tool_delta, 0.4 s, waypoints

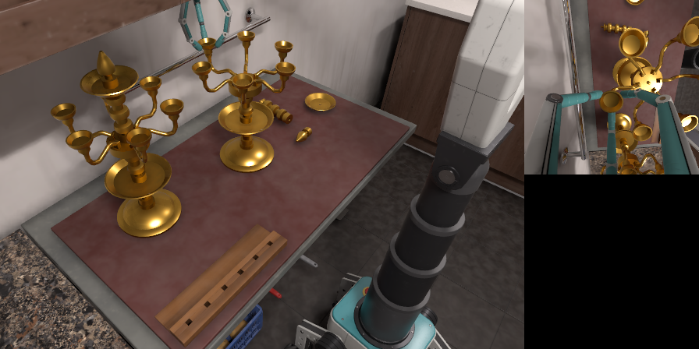R -133 456 925, 5 100 -4, 33 -6 -94, 38, tips 0 -26 198, 21 13 198, -22 13 199. Base. Camera 791, 0 70 71, 100 -1 0

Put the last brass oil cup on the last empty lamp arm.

R500500503501500499485t499514497i477490492m525488491 B500500500
